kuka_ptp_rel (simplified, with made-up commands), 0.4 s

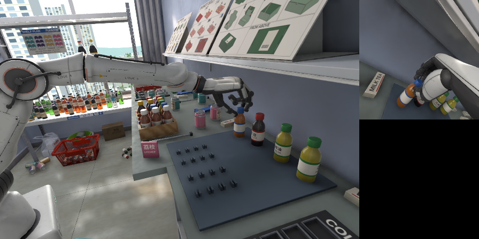R joints 17 31 72 -60 22 54, 874 -294 966, 42 -27 -87, 73 -47 50, 22, tips 22 44 176, 34 86 177, 9 88 178, -14 57 88, -30 57 79. Torso joints 305. Base. Camera 291 -667 1219, 55 74 -39, 78 -63 -8

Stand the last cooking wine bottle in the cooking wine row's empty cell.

PTP_REL {A1 -0.25, A2 -3.92, A3 4.31, A4 -1.38, A5 -0.04, A6 1.53}
GRIP(6.6)
SET_thumb({thumb_x -0.1, thumb_y 3.2, thumb_z -1.0})
SET_index({index_x -0.2, index_y -1.3, index_z 0.1})
SET_ring({ring_x -0.9, ring_y 1.4, ring_z -4.9})
SET_little({little_x -0.7, little_y 1.3, little_z -3.8})
